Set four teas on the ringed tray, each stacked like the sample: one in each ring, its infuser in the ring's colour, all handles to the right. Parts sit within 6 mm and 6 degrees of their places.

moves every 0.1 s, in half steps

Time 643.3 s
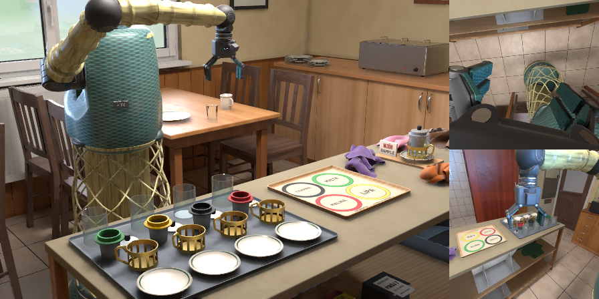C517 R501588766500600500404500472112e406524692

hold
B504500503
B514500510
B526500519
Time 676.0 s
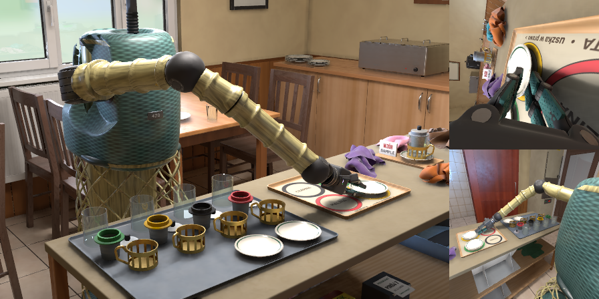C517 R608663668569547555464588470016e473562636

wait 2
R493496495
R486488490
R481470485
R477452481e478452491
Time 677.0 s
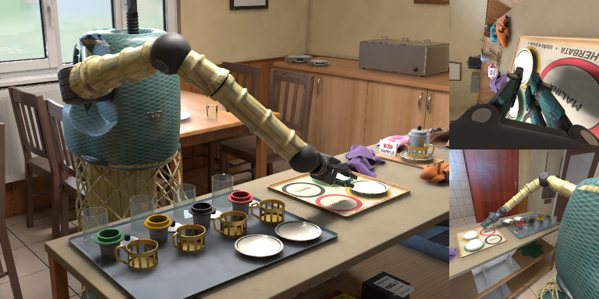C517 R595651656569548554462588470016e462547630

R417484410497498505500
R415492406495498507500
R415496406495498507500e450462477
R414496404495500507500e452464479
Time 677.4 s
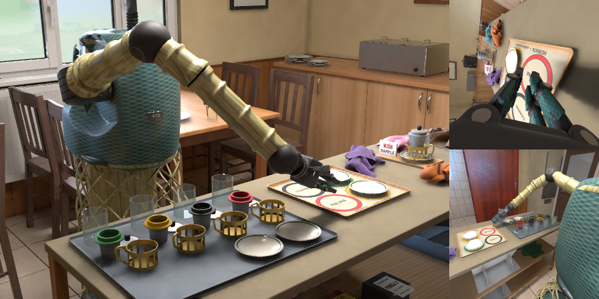C517 R577648636567552552459585467016e449539623

R415498406495500507500e452470479
R414498404495500507500e453472481
R415500406495498507500
R415498406495498507500
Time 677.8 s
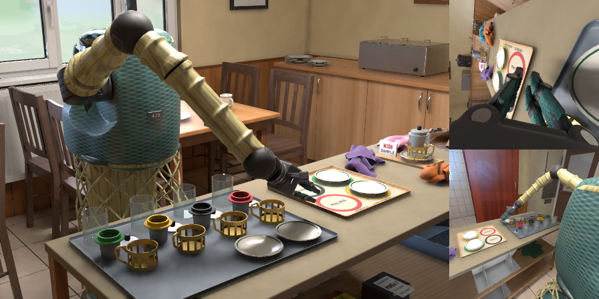C517 R558647616565557550455582464016e438533618

R415498406495500509500
R415498406495500509500
R415496406495498507500e464486487
R415498406495498507500e466490487
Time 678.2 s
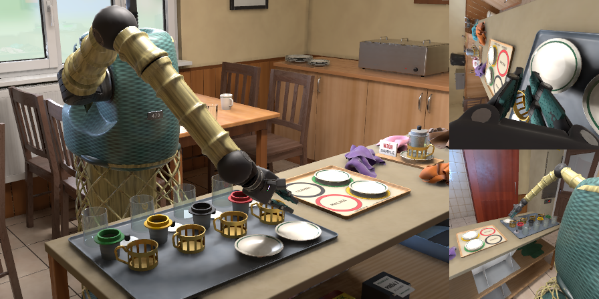C517 R540646596562562548451579462016e428529614

R415498406495500507500e463496485
R414500404495500507500e463500483
R415504406495500507500e467506483
R417508408495500507500
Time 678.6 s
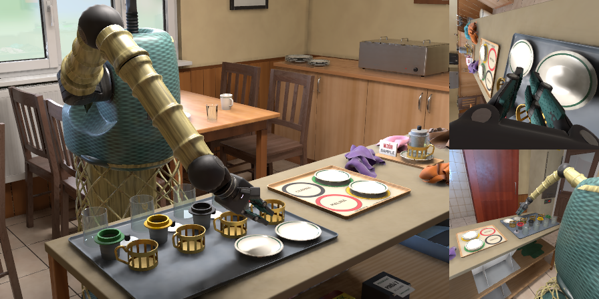C517 R521646576559566546448575459016e420529610

R422520415495500505500
R429530422497500505500
R449538445
R471538468
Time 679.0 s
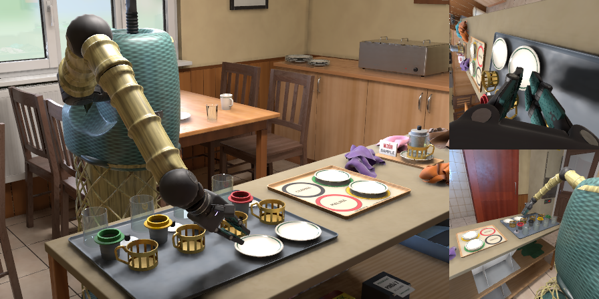C517 R506652560557569545446573458016e414536605

R488530490
R498516498498500500500
R500506500
hold
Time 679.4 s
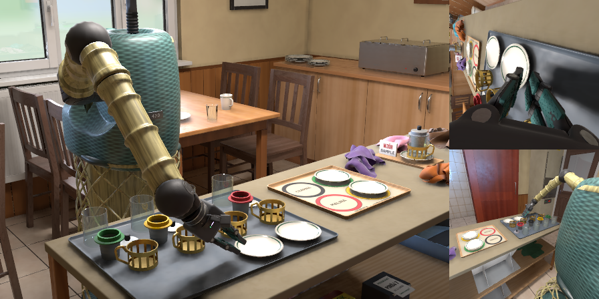C517 R505656558557569545446572457016e414539604

hold
R500500502
hold
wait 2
R503500504
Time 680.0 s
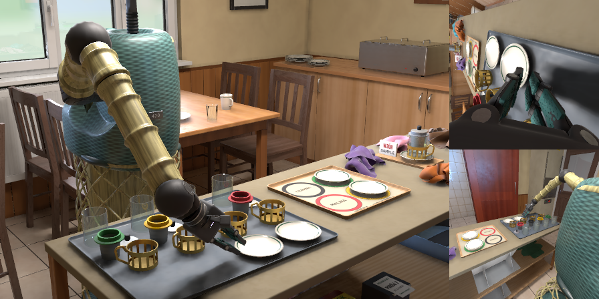C517 R505656558557569544446572457016e414539604

hold
R500498502
hold
hold
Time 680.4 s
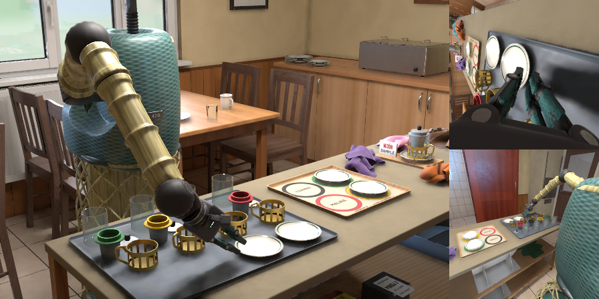C517 R505656559557569544446572457016e414539604

R507514509
R517526516
R519530517e523514503
R516522514e521510503
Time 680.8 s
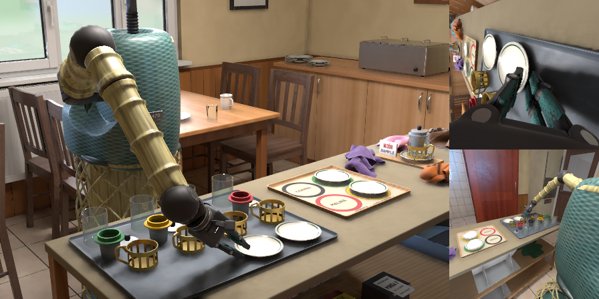C517 R508661561557569545446572457016e416541604

R514514512e514508502
R512510510e508506501
R509506509e504502501
R507502507e502502500
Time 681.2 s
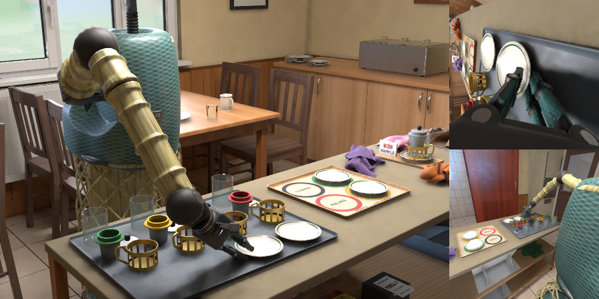C517 R510664563557569545446572457016e418542604

R505498503
hold
R500498500500500500484
hold
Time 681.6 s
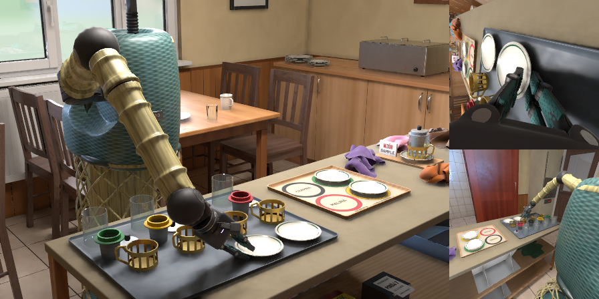C517 R510663563557569545446572457010e419542604

hold
hold
hold
hold
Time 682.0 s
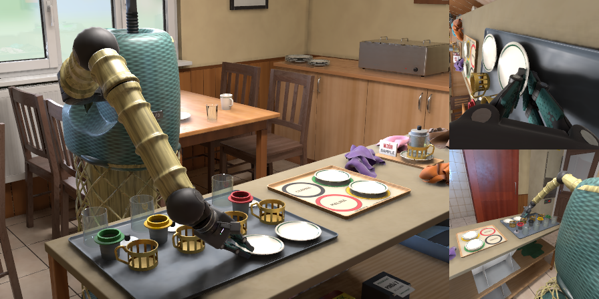C517 R511663563557569545446573457007e418543604

R500492500503500495500
R500478502510500486500
R500462502520500475500
R503446504527498467500
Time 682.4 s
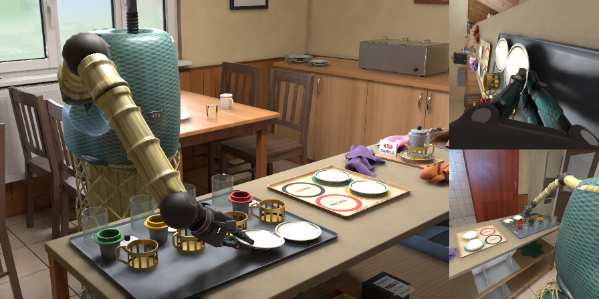C517 R511657564565555552457583466005e412545601

R508424515521496477500
R516414536509494491500
R533422570502490498500
R545446598500486498500e527446528
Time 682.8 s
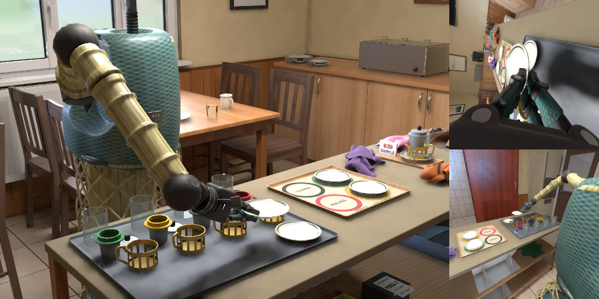C517 R516641575566547558465588469005e407540601

R551476609500484500500e540462526
R554496611500482500500e544478524
R554506613502482500500e548490521
R554510615502482500500e552496520
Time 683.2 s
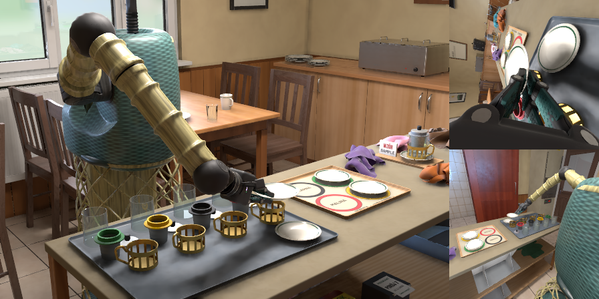C517 R527640598558547567469588465005e416534607

R552514615500482500500e554500522
R552516613500482500500e556502524
R552516615500482500500e559506525
R552514613500482498500e561506527
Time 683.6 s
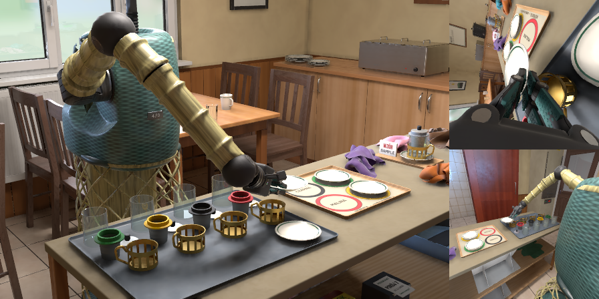C517 R539644623548548574474588460005e428534612

R552516613502484498500e563510531
R554514613502484500500e566512532
R554516613500482500500e564514535
R552516613500482500500e567516538
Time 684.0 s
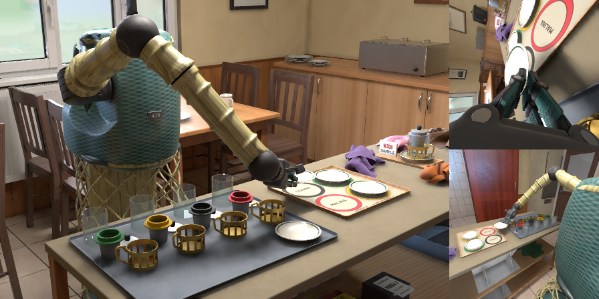C517 R551648648538547579480588457005e443536619

R549520610500486500500e565520539
R547522596500490500500e556522534
R536520575e542518526
R524518549502498498500e529518516
